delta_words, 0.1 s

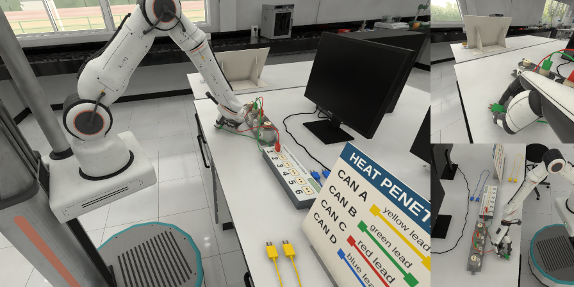R 1 573 1016, -43 83 35, 63 0 78, 8, tips 26 45 175, 24 87 176, 9 62 95, -14 58 85, -30 58 77. Camera 590, -2 56 83, 100 4 0

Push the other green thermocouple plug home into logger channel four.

R left 3 down 3 near 1 tipaway 0 close 8t497512497i501492498m500500496r499501496l500501497
